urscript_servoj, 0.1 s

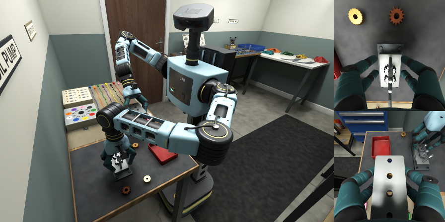R joints 131 46 -123 131 130 -34 60, 359 0 131, -1 66 -75, 100 2 0, 48, tips 18 -31 130, 19 33 131, -19 32 131, -19 -32 131. L joints 91 42 -89 97 -90 91 56, 505 165 46, 0 0 -100, 100 1 0, 48, tips 18 31 131, 19 -33 131, -19 -32 131, -19 34 131. Torso joints 636. Base. Camera 570 584 546, -45 -71 -54, -86 51 5
servoj([2.2800, 0.8095, -2.1447, 2.2904, 2.2622, -0.5876, 1.0440]) # right
rq_move(146) # right
set_thumb([0.018, -0.031, 0.130]) # right
set_index([0.019, 0.033, 0.131]) # right
set_middle([-0.019, 0.032, 0.131]) # right
set_ring([-0.019, -0.032, 0.131]) # right
servoj([1.5855, 0.7367, -1.5580, 1.6997, -1.5662, 1.5828, 0.9727]) # left
rq_move(145) # left
set_thumb([0.018, 0.031, 0.131]) # left
set_index([0.019, -0.033, 0.131]) # left
set_middle([-0.019, -0.032, 0.131]) # left
set_ring([-0.019, 0.034, 0.131]) # left
set_torso([0.636])
set_base([0.000, 0.000, 0.0000])

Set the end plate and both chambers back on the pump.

servoj([2.2840, 0.8078, -2.1400, 2.2858, 2.2670, -0.5959, 1.0449]) # right
rq_move(180) # right
set_thumb([0.019, 0.004, 0.117]) # right
set_index([0.017, -0.021, 0.098]) # right
set_middle([-0.021, -0.021, 0.098]) # right
set_ring([-0.021, 0.021, 0.099]) # right
servoj([1.6441, 0.7319, -1.5177, 1.6904, -1.5136, 1.6554, 0.9722]) # left
rq_move(152) # left
set_thumb([0.018, 0.030, 0.131]) # left
set_index([0.019, -0.031, 0.131]) # left
set_middle([-0.019, -0.031, 0.131]) # left
set_ring([-0.019, 0.031, 0.132]) # left
set_base([0.000, 0.000, -0.0001])
